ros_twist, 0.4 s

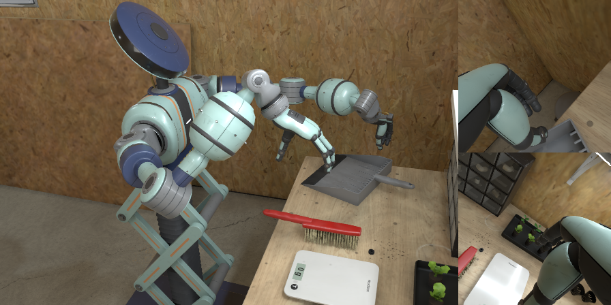R 567 -292 1242, 0 0 -100, 100 0 0, 96, tips 15 -12 123, 21 106 124, 4 106 125, -13 107 122. L 722 253 998, 6 -2 -100, -35 -94 0, 23, tips 16 -28 123, 21 -66 125, 4 -68 125, -12 -69 122. Camera 763 -1184 1808, -34 79 -51, 93 35 -8

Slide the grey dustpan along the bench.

right_twist: {linear: {x: 0.000, y: 0.000, z: 0.000}, angular: {x: 0.00, y: 0.00, z: 0.00}}
right_gripper: {position: 0.096}
right_thumb: {thumb_x: 0.000, thumb_y: 0.000, thumb_z: 0.000}
right_index: {index_x: 0.000, index_y: 0.000, index_z: 0.000}
right_middle: {middle_x: 0.000, middle_y: 0.000, middle_z: 0.000}
right_ring: {ring_x: 0.000, ring_y: 0.000, ring_z: 0.000}
left_twist: {linear: {x: -0.003, y: -0.001, z: -0.129}, angular: {x: 0.00, y: 0.00, z: 0.00}}
left_gripper: {position: 0.024}
left_thumb: {thumb_x: -0.003, thumb_y: 0.004, thumb_z: 0.002}
left_index: {index_x: 0.000, index_y: -0.005, index_z: 0.002}
left_middle: {middle_x: 0.000, middle_y: 0.001, middle_z: 0.001}
left_ring: {ring_x: 0.000, ring_y: 0.000, ring_z: 0.000}
